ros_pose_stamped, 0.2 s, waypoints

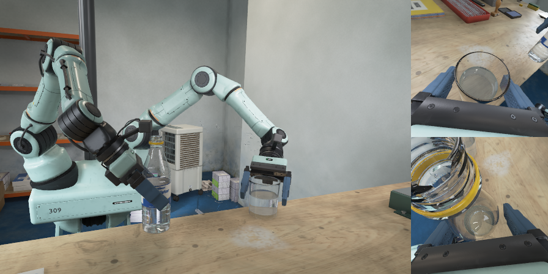R 410 128 84, 9 67 -73, 99 -12 1, 94. L 429 397 53, 63 -58 -51, -67 -74 2, 94. Camera 999 -12 313, -91 39 -16, 39 92 3
right_pose: {position: {x: 0.4104, y: 0.1279, z: 0.0839}, orientation: {x: -0.696, y: -0.619, z: -0.277, w: 0.238}}
right_gripper: {position: 0.0940}
left_pose: {position: {x: 0.4285, y: 0.3975, z: 0.0529}, orientation: {x: 0.813, y: -0.307, z: 0.458, w: 0.184}}
left_gripper: {position: 0.0940}

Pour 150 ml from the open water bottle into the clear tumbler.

right_pose: {position: {x: 0.4074, y: 0.1075, z: 0.1089}, orientation: {x: -0.696, y: -0.619, z: -0.277, w: 0.238}}
left_pose: {position: {x: 0.4097, y: 0.4147, z: 0.0699}, orientation: {x: 0.813, y: -0.307, z: 0.458, w: 0.184}}
